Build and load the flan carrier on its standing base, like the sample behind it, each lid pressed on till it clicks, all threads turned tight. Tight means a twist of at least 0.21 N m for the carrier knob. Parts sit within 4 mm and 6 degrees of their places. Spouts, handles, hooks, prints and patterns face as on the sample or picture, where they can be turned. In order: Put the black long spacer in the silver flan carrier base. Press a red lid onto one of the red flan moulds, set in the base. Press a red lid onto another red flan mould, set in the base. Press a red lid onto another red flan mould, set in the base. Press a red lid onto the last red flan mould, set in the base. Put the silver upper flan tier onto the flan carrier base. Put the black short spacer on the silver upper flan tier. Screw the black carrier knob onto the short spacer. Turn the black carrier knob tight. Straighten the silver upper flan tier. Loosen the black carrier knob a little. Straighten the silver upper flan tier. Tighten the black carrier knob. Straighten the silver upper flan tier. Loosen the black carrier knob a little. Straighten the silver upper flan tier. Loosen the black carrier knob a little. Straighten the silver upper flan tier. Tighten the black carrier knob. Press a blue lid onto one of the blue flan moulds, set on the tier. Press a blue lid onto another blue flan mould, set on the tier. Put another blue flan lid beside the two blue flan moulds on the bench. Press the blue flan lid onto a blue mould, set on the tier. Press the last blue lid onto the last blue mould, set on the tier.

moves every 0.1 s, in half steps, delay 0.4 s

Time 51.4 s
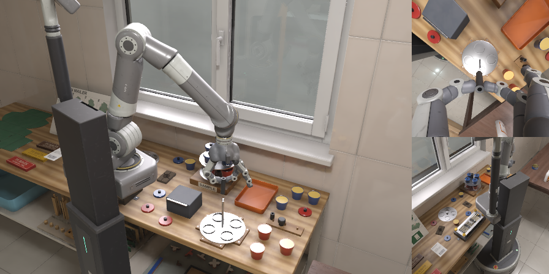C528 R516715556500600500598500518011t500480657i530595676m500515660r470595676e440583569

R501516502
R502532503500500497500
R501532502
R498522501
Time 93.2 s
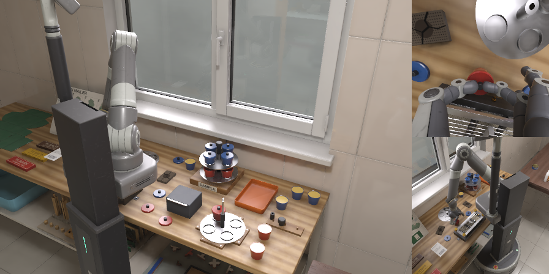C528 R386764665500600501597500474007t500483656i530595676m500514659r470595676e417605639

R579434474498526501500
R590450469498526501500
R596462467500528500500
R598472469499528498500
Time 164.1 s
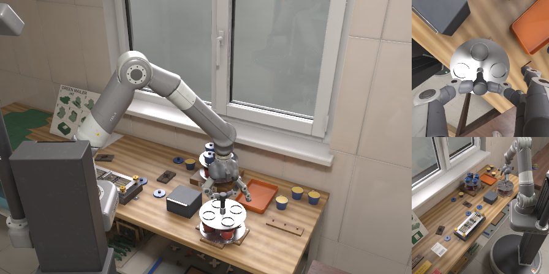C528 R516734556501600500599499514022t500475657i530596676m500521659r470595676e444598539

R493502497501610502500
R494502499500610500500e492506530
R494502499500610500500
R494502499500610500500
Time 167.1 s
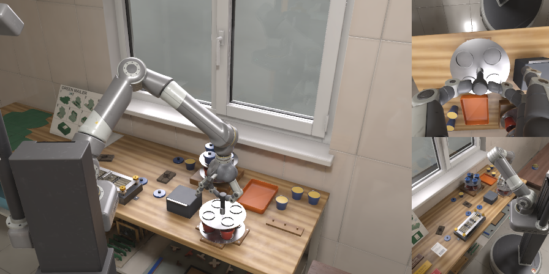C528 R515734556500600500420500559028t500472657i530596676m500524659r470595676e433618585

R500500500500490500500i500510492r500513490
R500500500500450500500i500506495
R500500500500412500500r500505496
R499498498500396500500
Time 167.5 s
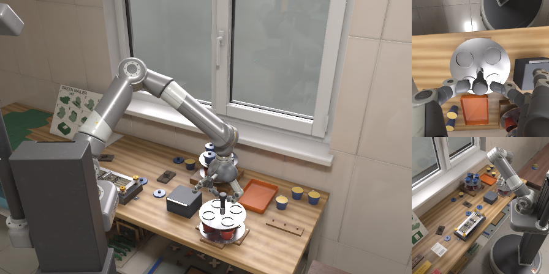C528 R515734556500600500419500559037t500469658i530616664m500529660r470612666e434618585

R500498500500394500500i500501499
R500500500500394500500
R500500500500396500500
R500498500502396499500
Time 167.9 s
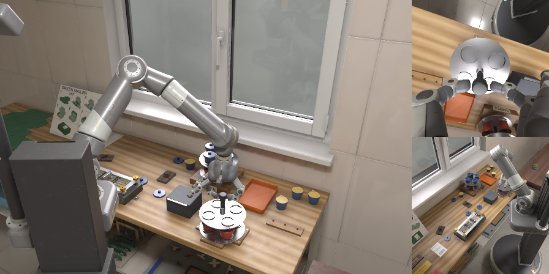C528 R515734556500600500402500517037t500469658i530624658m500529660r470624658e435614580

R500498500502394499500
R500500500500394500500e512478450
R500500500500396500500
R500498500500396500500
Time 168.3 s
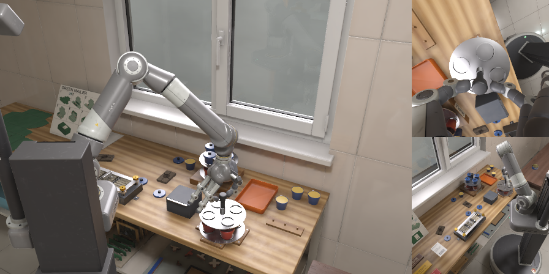C528 R515734556500600500420500441037t500469658i530624657m500529660r470624657e437607570

R499500498500396500500
R500500500500396500500
R500500500500394500500
R500500500500394500500
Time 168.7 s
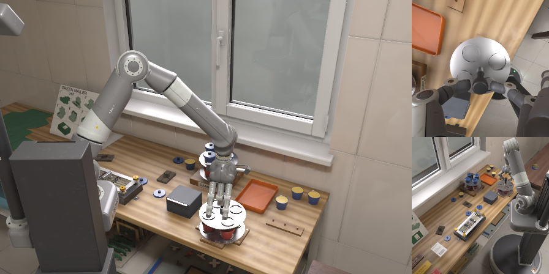C528 R515734556500600500488500401037t500469658i530624657m500529660r470624657e439602559

R497500500500396500500
R500500500500396500500
R500500500500394500500
R500500500501394502500
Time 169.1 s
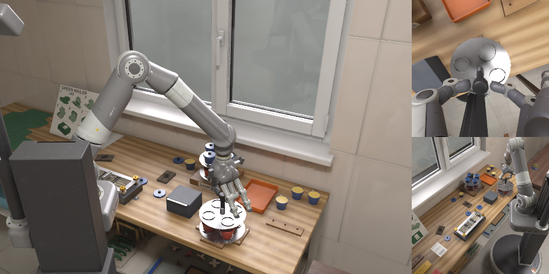C528 R515734556500600500564499423037t500469658i530624657m500529660r470624657e441600552

R499500498500396503500
R499500498500396500500e509498464
R500498500500394500500
R500498500500394500500
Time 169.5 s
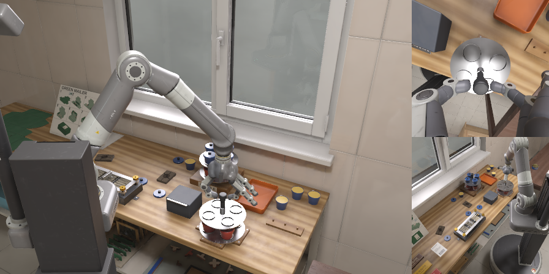C528 R515734556501600500600499494037t500469658i530624657m500529660r470624657e443599545

R500500500500394500500
R500500500500396500500
R500500500500396500500
R500500500500394500500
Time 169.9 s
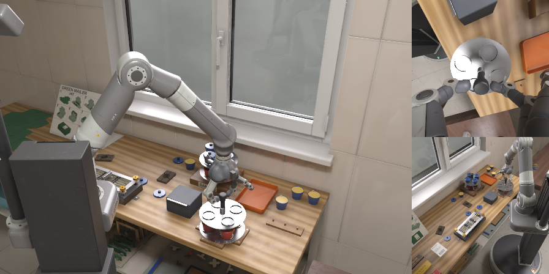C528 R515734556500600500573500568037t500469658i530624657m500529660r470624657e445598537

R500500500500394500500
R500500500500396500500
R500500500500396500500e514506464
R500500500500394500500
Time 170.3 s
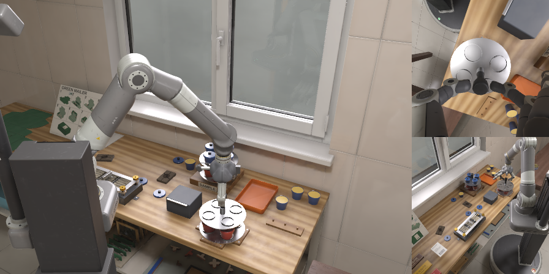C528 R515734556501600500501500600037t500469658i530624657m500529660r470624657e446598531

R500500500500394500500
R500500500500394500500
R500500500500406500500
R500500500498444501500
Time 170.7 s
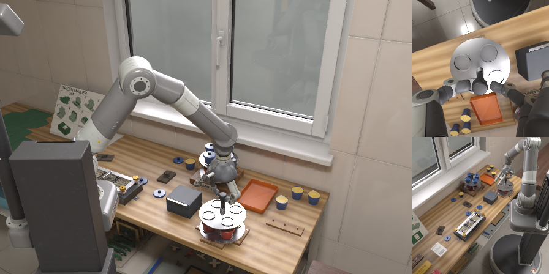C528 R515734556500600500428500570037t500469658i530624657m500529660r470624657e448599524

hold
hold
hold
R499500498t500505500m500495500
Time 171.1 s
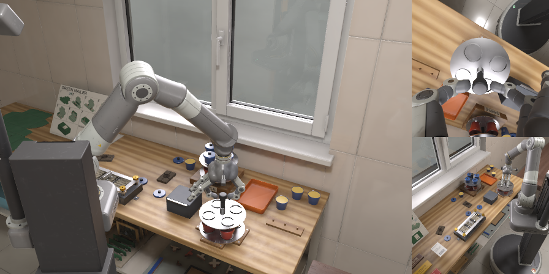C528 R515734556500600500400500504037t500469658i530624657m500529660r470624657e450600518

hold
Rm500495500
Rt500498500m500495500
Rm500495500
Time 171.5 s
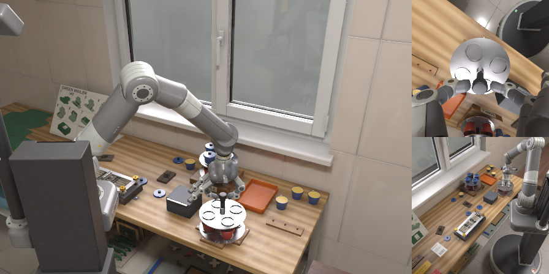C528 R515734556500600500400500501037t500469658i530624657m500529660r470624657e451601517

Rt500502498i500499501m500494497r500499501
Rt500510495i500495504m500485492r500494505
Rt500516492i500493506m500476485r500493506
R503498500502510499500t500516492i500492506m500475484r500492506
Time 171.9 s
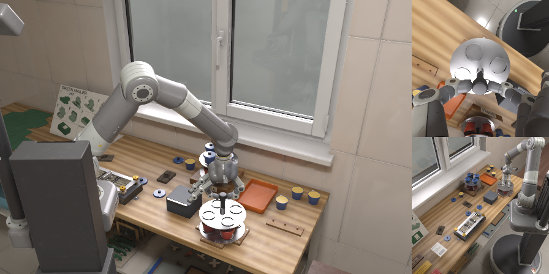C528 R515734556500600500400500501028t500472658i530624657m500524661r470624657e451601517

R500498500502548499500t500517493i500492506m500473485r500492506
R500498500500588500500i500492506r500492506
R500498500500604500500i500492505r500492505
R500498500500606500500t500516492i500492505r500492505
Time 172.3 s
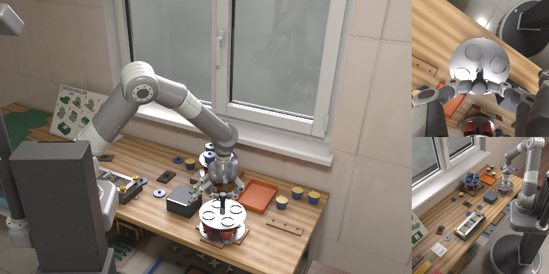C528 R515735556500600500400500502024t500474656i530619661m500521659r470619662e451601517

R499500498500606500500i500492505m500473484r500492505
R499500498500606500500i500492505r500492505
R499500498500606500500i500492504r500492505
R499500498500606500500i500491504r500494503
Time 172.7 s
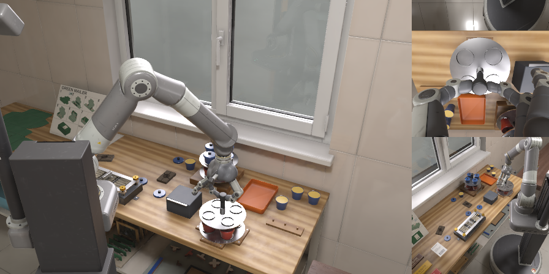C528 R515734556500600500422500562023t500474657i530609668m500521660r470609669e449599522

R499500498500606500500e493498522
R498500497500606500500
R498500497500606500500r500498501
R498500497500606500500
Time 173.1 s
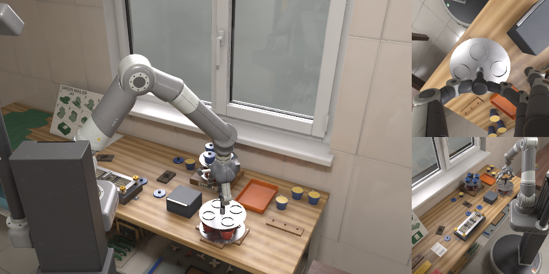C528 R515735556500600500492500600023t500474657i530600674m500521660r470600675e447598529

R496500498500606500500
R496500498501606502500
R496500498501606502500
R496500498500606500500
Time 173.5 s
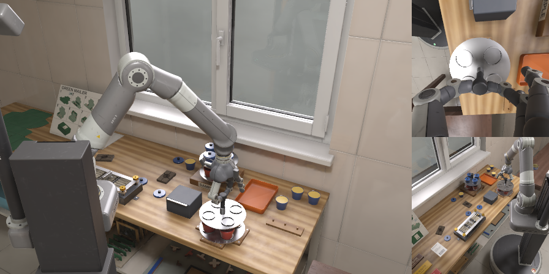C528 R515735556501600500567500575023t500475657i530595676m500521660r470596676e445598535

R496500498500606500500
R494500499500606500500
R494500499498606501500
R496500501498606501500e491506528
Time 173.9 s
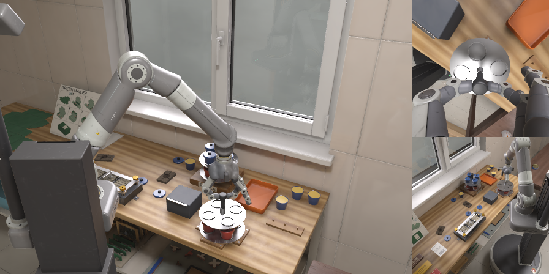C528 R516735556500600500600500503023t500475657i530595676m500521660r470595676e444599542

R496500501500606500500
R496500501500606500500
R496500501500606500500
R496500501500604500500
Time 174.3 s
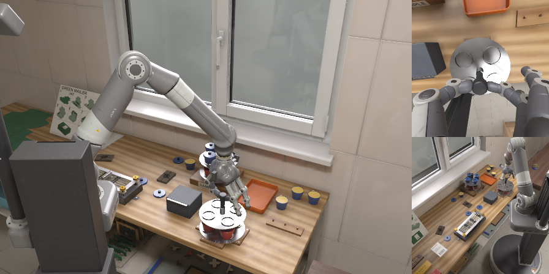C528 R516735556500600499571500429023t500475657i530595676m500521660r470595676e442600549

R496500501500604500500
R497500502500606500500
R497500502500606500500
R498500501500606500500
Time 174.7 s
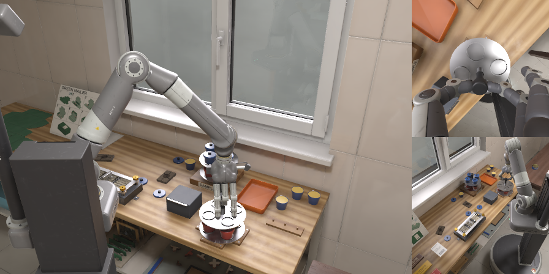C528 R515735555500600500497500400023t500475657i530595676m500521660r470595676e440602556

R498500501500606500500e489522544
R498500501500606500500
R498500501500606500500
R500500500498604501500
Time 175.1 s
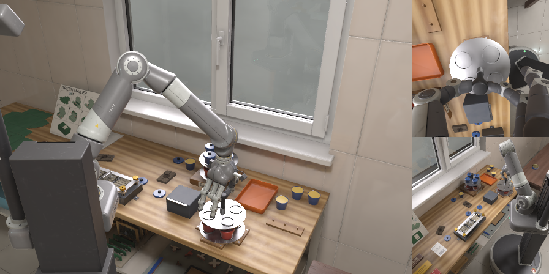C528 R515735556500600500426500433023t500474657i530595676m500521660r470595676e438605566

R500500500500604500500e490538548
R500500500500596500500
R500500500500556500500
R500500500500518500500
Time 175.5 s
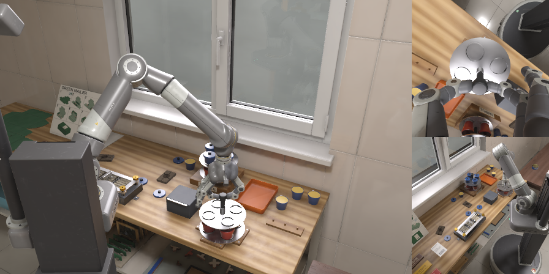C528 R515735556500600500400500508023t500474657i530595676m500521660r470595676e435611576

hold
hold
Rt500511495m500480490
Rt500503499m500493498
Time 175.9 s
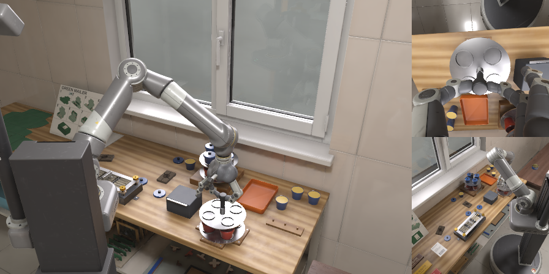C528 R515735556500600500420500559023t500474657i530595676m500521660r470595676e433618585

Rt500499500m500500501
Rt500498500m500502500
Rt500497499m500503499
Rt500496500i500502499m500504499r500502499
Rt500495501i500514493m500506500r500515491
Rt500498501i500517491m500504500r500520488
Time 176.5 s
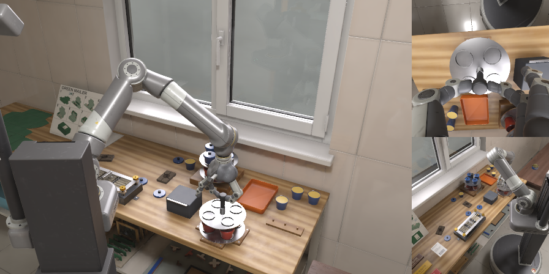C528 R515735556500600501420500560026t500473657i530595676m500523661r470595676e433618585

Ri500520488r500519487
Ri500516488r500514490
R500500500500490500500i500512491r500510492
R500500500500450500500r500507495
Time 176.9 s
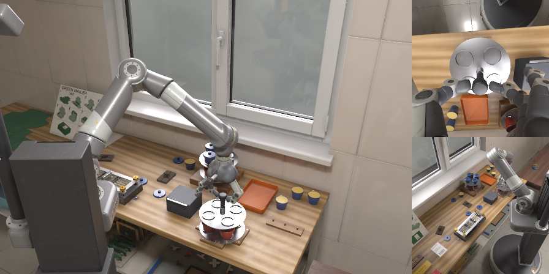C528 R515735556500600501420500560036t500469658i530603672m500528660r470603672e433619585

R499500498500412500500i500503497r500504497
R502498499500396500500i500501499e509458447
R500498500500394500500
R500498500500394500500
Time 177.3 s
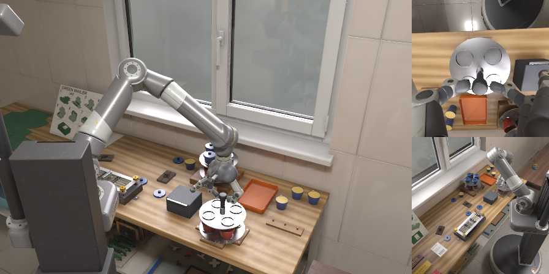C528 R515735556500600501415500553037t500469658i530623659m500529660r470622659e434618585

R500498500500394500500
R500498500500396500500
R500500500500394500500
R500500500500394500500
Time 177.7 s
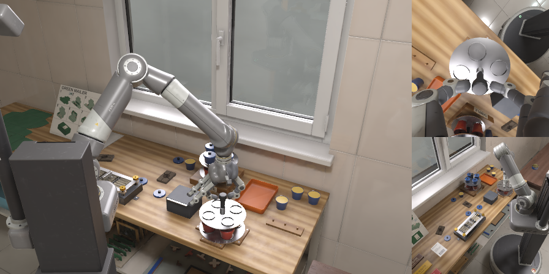C528 R515735556500600500403500477037t500469658i530625657m500529660r470625657e436610575

R500500500500396500500e513480452
R500498500502396499500
R500498500502396499500
R498500501500396500500
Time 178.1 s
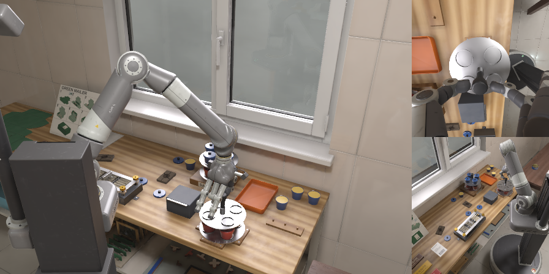C528 R515735556500600500450499413037t500469658i530625657m500529660r470625657e438605565

R498500501498396501500
R500500500501394502500
R499500498501394502500
R499500498500396500500
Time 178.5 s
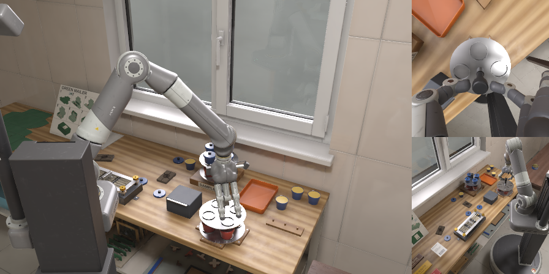C528 R515735556500600500528500404037t500469658i530625657m500529660r470625657e440601555

R500500500500396500500
R500500500500394500500
R500500500500394500500
R500500500500396500500
